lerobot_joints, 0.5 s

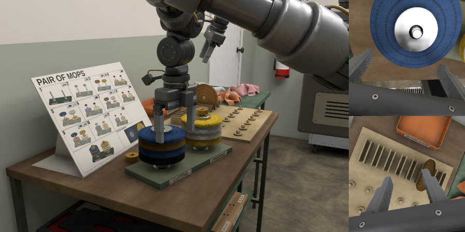R joints 135 46 -120 114 -71 8 -61, 552 -335 272, 41 0 -91, 53 -81 24, 50. L joints 119 30 -117 129 -66 13 -11, 424 210 133, 0 0 -100, -28 -96 0, 110. Torso joints 714. Camera 93 914 405, 41 -87 -28, -90 -43 0
{"right_j1.pos": 135.2, "right_j2.pos": 45.8, "right_j3.pos": -119.8, "right_j4.pos": 113.7, "right_j5.pos": -71.3, "right_j6.pos": 7.5, "right_j7.pos": -60.5, "right_grip.pos": 46, "left_j1.pos": 119.1, "left_j2.pos": 30.3, "left_j3.pos": -116.7, "left_j4.pos": 128.5, "left_j5.pos": -65.9, "left_j6.pos": 12.8, "left_j7.pos": -11.3, "left_grip.pos": 100, "t1.pos": 714.0}

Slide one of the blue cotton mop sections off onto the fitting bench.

{"right_j1.pos": 135.2, "right_j2.pos": 45.7, "right_j3.pos": -119.8, "right_j4.pos": 113.6, "right_j5.pos": -71.3, "right_j6.pos": 7.6, "right_j7.pos": -60.5, "right_grip.pos": 46, "left_j1.pos": 117.5, "left_j2.pos": 29.7, "left_j3.pos": -117.1, "left_j4.pos": 126.7, "left_j5.pos": -65.8, "left_j6.pos": 11.6, "left_j7.pos": -12.5, "left_grip.pos": 100, "t1.pos": 714.1}
